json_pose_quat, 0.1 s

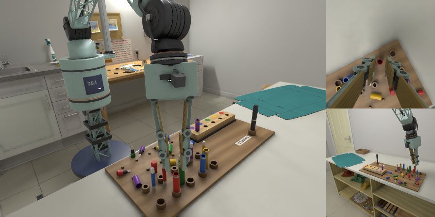R 1099 -173 124, 21 -15 -97, -59 -81 0, 27. Base. Camera 1399 -447 440, -72 58 -39, 64 76 -5
{"arm": {"position": [1.099, -0.173, 0.124], "rotation": [0.040, 0.943, -0.306, 0.124], "gripper": 0.027}, "base": [0.000, 0.000, 0.000]}

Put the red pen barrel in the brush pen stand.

{"arm": {"position": [1.099, -0.173, 0.117]}}
